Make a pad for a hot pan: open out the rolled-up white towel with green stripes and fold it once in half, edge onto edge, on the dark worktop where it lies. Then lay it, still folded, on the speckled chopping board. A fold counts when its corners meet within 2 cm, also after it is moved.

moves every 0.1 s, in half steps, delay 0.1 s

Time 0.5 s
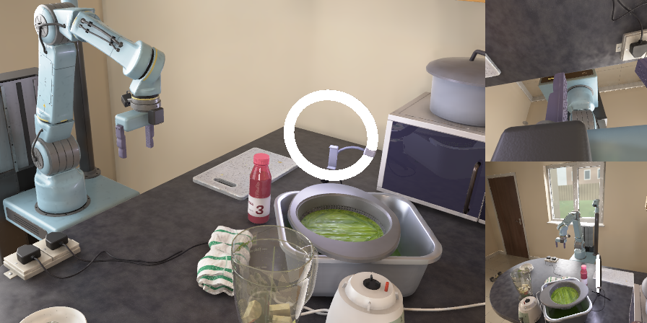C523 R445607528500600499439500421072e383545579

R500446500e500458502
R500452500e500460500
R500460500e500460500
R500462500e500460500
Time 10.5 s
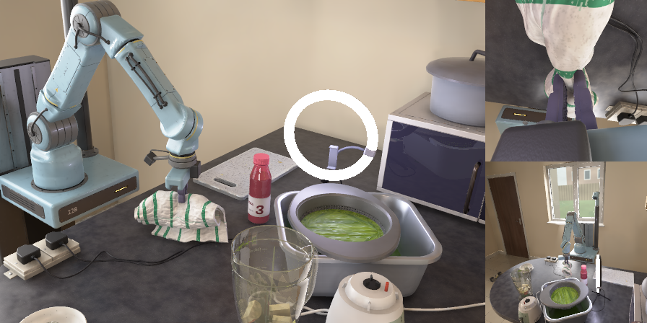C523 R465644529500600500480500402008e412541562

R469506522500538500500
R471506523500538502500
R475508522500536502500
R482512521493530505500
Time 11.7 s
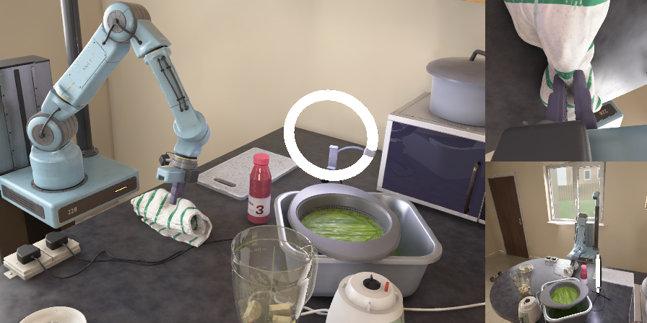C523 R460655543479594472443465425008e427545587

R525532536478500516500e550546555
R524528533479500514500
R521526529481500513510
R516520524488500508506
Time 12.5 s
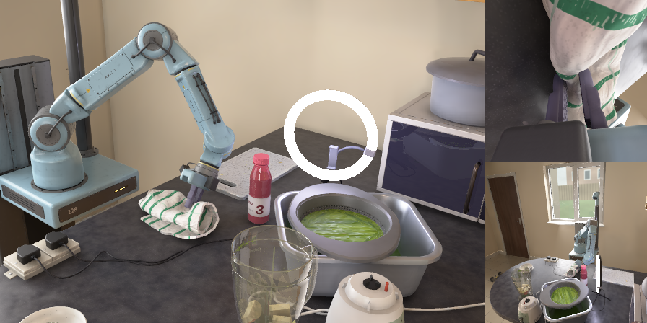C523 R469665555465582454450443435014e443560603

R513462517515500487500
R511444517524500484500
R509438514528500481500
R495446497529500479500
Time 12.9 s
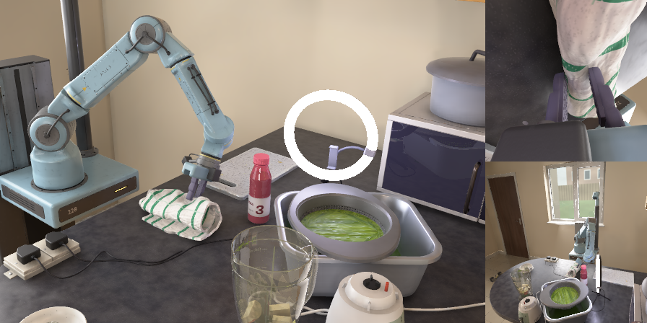C523 R472659559472589463446454430031e437553599

R476456477526500481500
R458472457526500483500
R446484442526500483500
R441488437524500482500
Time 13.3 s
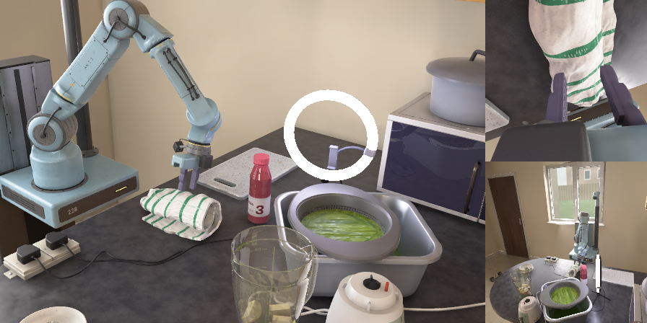C523 R467649555486597481441476422036e423541587

R445490440522500484500
R454492454517500487500
R468492465512500490500
R483496482507500495500
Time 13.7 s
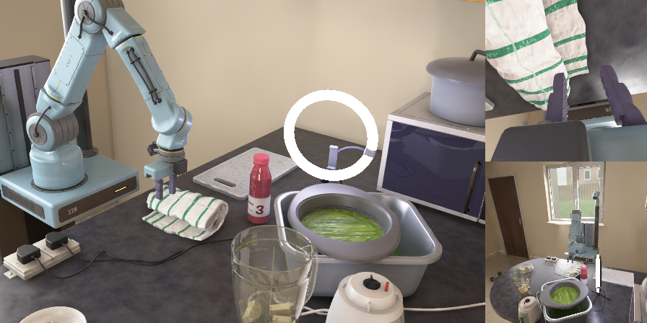C523 R455647542498600497440496420036e410536573

hold
hold
hold
hold
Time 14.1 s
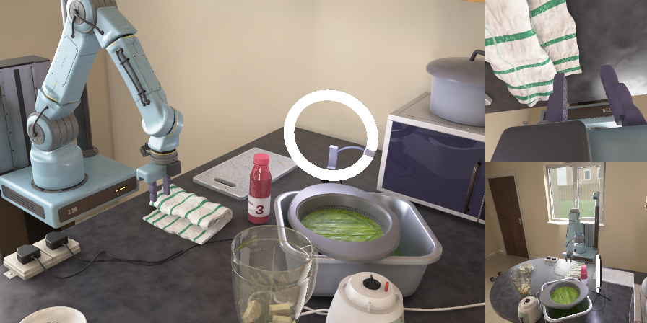C523 R453647540500600500440500420036e408535571

R509524496500500500492
R516548491
R521566488
R521568488
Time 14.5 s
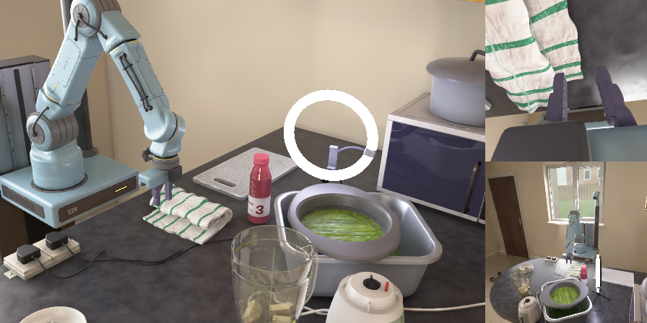C523 R455652539500600500440500420028e412538568

R514556493
R509542496
R502532498
R500532498
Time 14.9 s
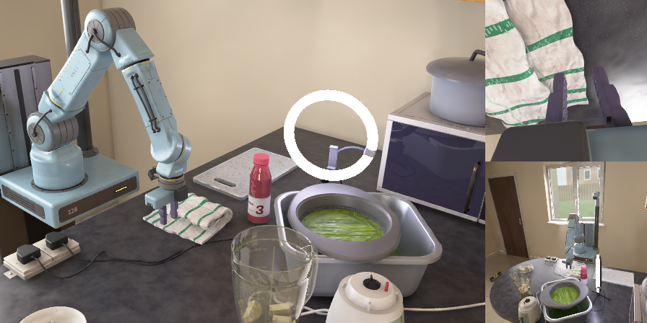C523 R458664537500600500440500420028e420545563

R500532500
R500528500
R500516500
hold
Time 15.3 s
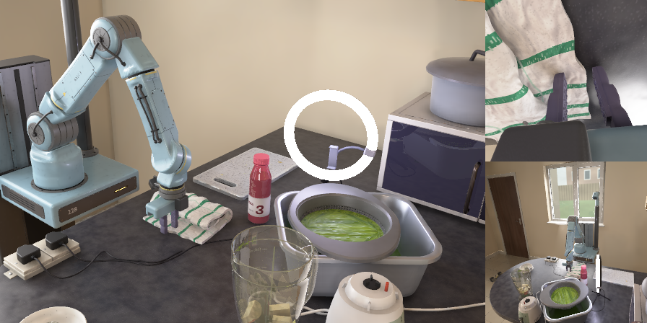C523 R458670537500600500440500420028e424549561

R500510500
hold
R500510500500500500493
R498508498
R495508495500500502488
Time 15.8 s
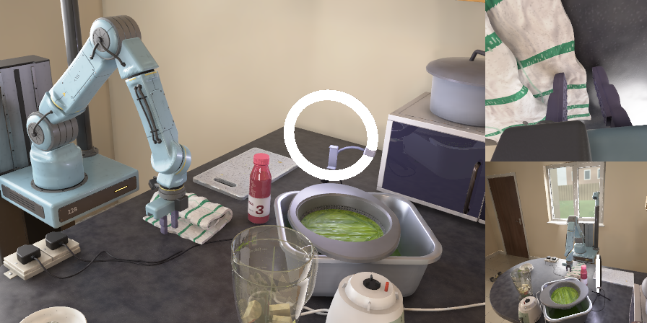C523 R458670537501600500440500420026e423549561

R494506491
R492506490500500500493
R492504490
R492504490500500502492
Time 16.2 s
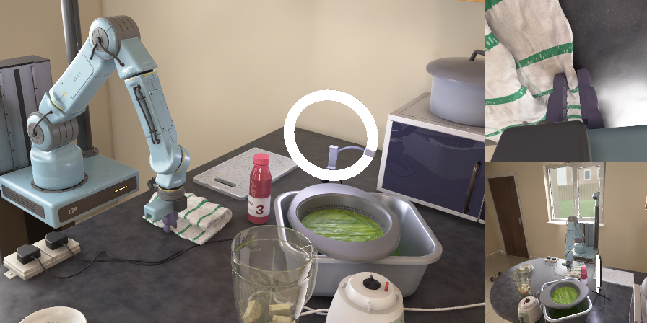C523 R457670536501600500440500420008e423549560

R494504491
R495502493
R495502495
hold
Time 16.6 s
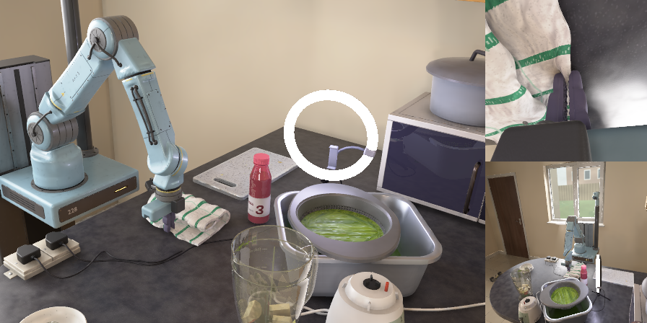C523 R456670534500600500440500420004e422549559

hold
hold
R502480502
R505454507
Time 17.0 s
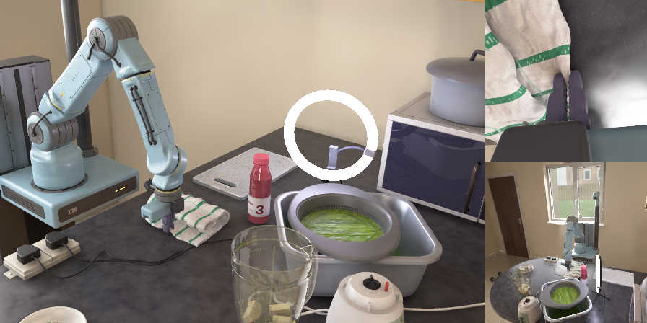C523 R455670534500600500440500420004e422549559

R510430512
R511416515
R511408515
R511406517
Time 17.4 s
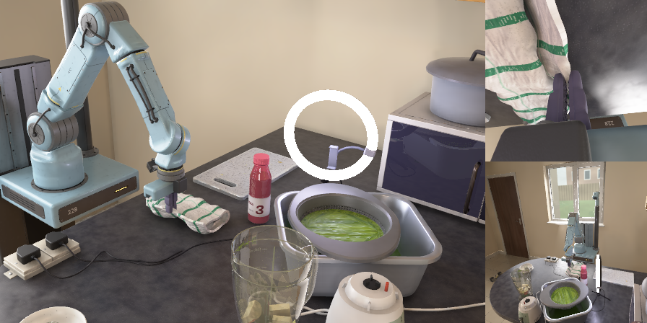C523 R458654537500600500440500420004e416542565

R513408517
R514408519
R516408522
R516410524
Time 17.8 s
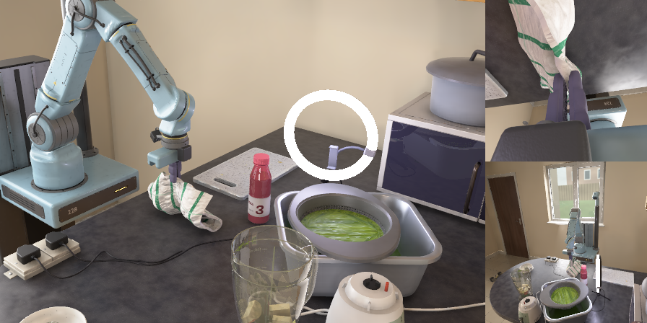C523 R460633541500600500440500420004e406534574

R518412524
R518412524
R518410524
R516410524
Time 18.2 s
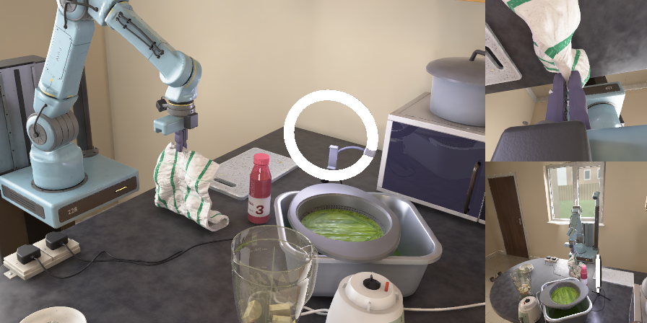C523 R464614546500600500440500420004e399529580

R516410522
R518410522
R518412524
R517412526
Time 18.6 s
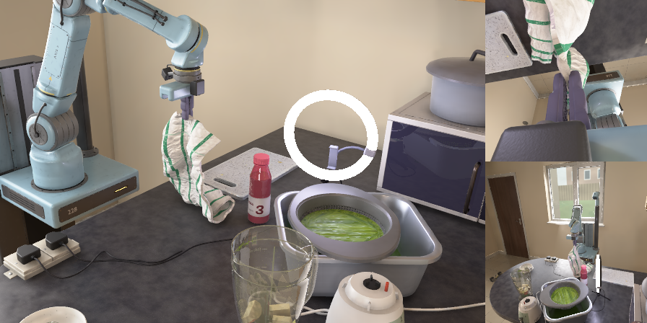C523 R468594551500600500440500420004e395527583

R519412526
R519416526
R520432524
R518448524
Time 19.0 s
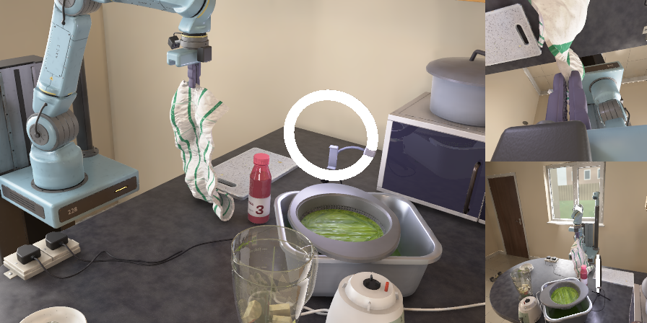C523 R472575556500600500440500420004e395527585

R520460524
R519466526
R519468526
R521468529
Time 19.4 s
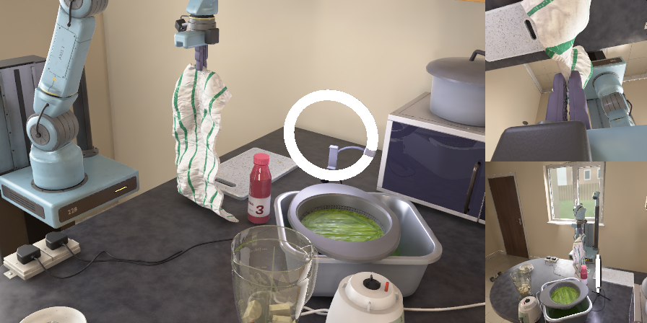C523 R476567562500600500440500420004e399528585

R521468529
R521470529
R521468529
R521468529
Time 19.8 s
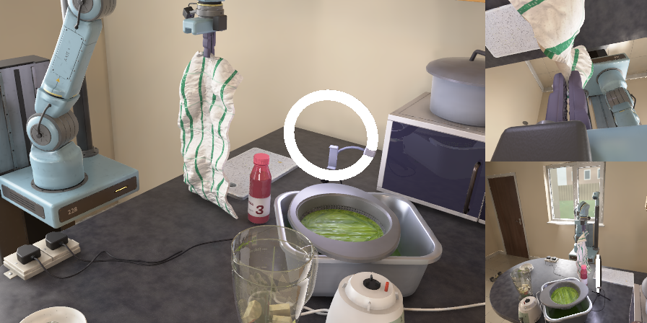C523 R480560568500600500440500420004e404530586

R521470529
R521470527
R521472527
R518474524
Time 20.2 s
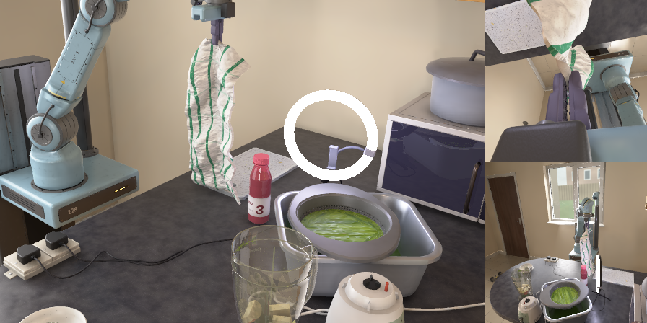C523 R485553574500600500440500420004e411533587

R511484515
hold
hold
hold
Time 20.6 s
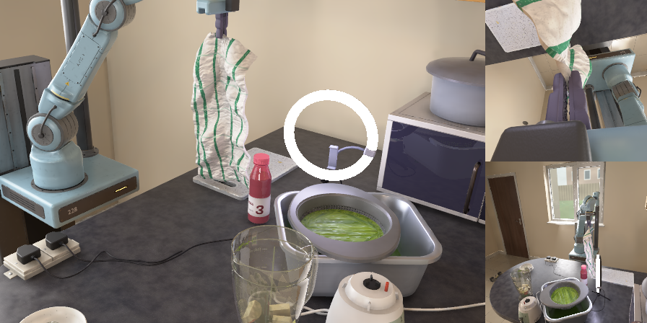C523 R487550576500600500440500420004e416536588

hold
hold
hold
hold
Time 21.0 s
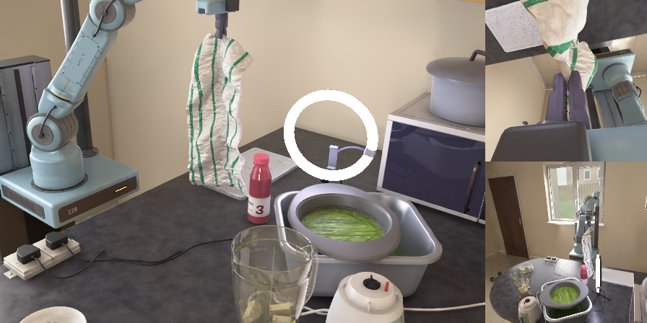C523 R487550576500600500440500420004e416536588

hold
R494520491
R487544481
R481564472
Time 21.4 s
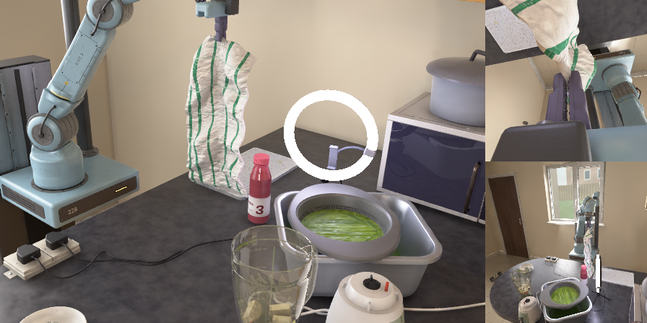C523 R486553575500600500440500420004e414535588

R479576465
R475580460
R470576455
R468572449
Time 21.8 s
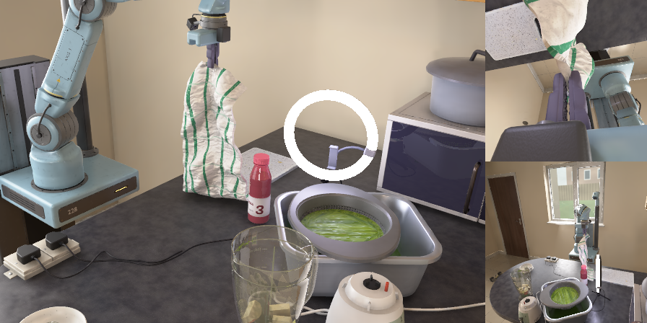C523 R481570567500600500440500420004e404530586

R466568444
R465568442
R465566442
R463566441
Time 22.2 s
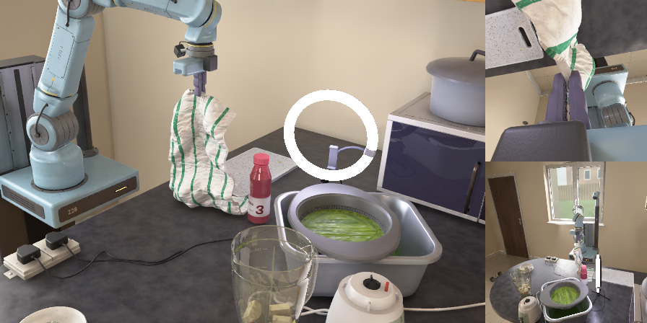C523 R474585556500600500440500420004e398528584

R463566441
R463564441
R465564440
R463566439
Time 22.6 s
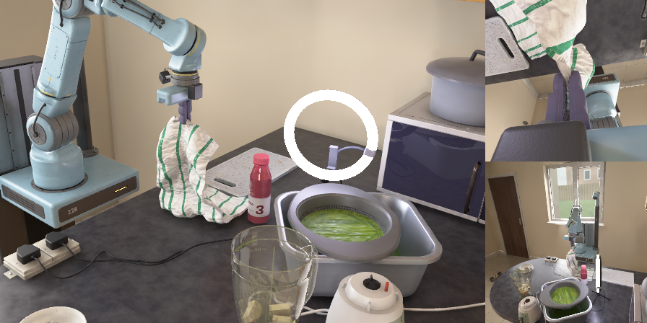C523 R465599543500600500440500420004e396528581

R463566441
R463564439
R463564439
R463566439
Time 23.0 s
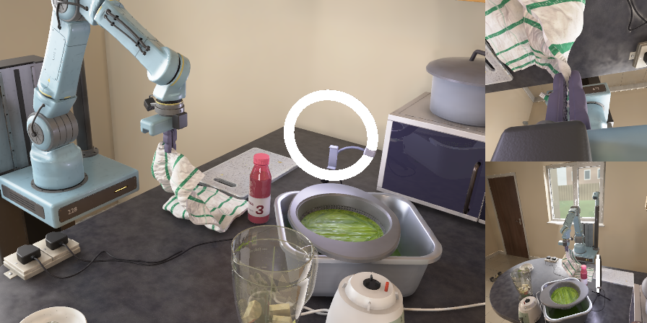C523 R457613530500600500440500420004e397529575

R463564441
R465564442
R462568443
R464568444
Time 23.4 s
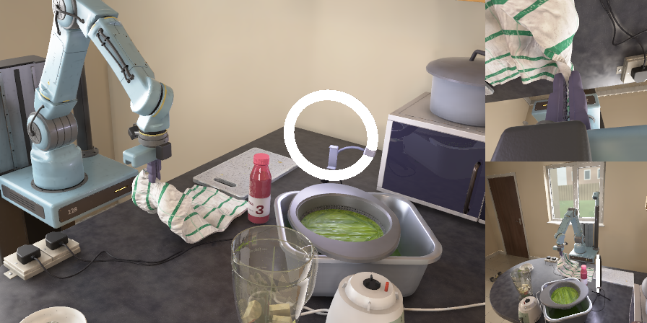C523 R449628518500600500440500420004e400533567

R464568444
R467568442
R465568442
R468562449
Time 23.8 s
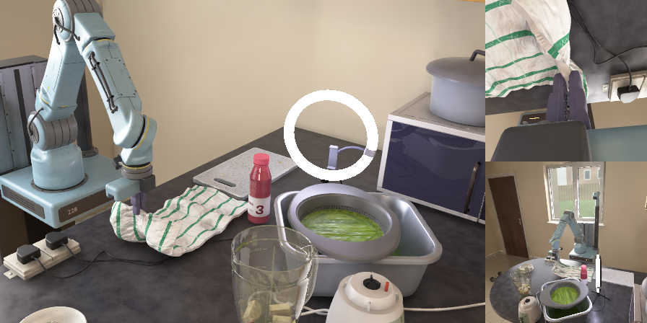C523 R441643505500600500440500420004e403538556

R471556453
R474552458
R475548460
R477548463
